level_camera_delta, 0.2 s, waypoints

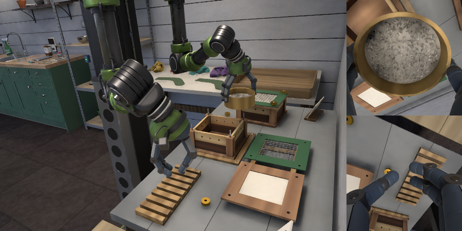R -33 365 508, 0 100 1, -100 0 6, 14, tips 0 -16 145, 12 15 146, -12 15 146. L 230 357 949, 1 100 0, 95 -1 30, 113, tips 0 64 146, 12 -66 147, -12 -66 147. Base. Camera 565, -4 40 91, 99 10 0

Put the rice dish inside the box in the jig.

R500500500500500500499t500500500i500500500m500500500 L440500492500506501485t500481503i500519503m500519503 B500500500
